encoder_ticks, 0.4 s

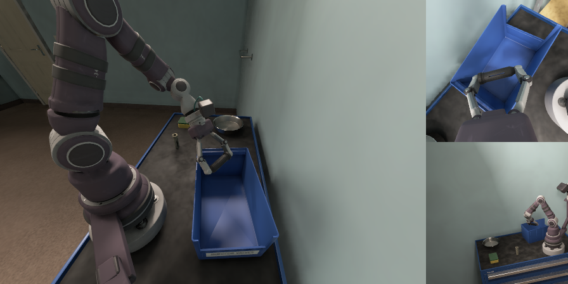R joints -6 20 15 126 54 31 -108, 218 -89 147, 9 -64 -76, -99 -15 1, 66. Camera 54 -273 399, 49 61 -62, 78 -62 0
1976,2281,2224,3487,2665,2396,820,66

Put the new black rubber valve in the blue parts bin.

1998,2312,2208,3479,2650,2371,826,58
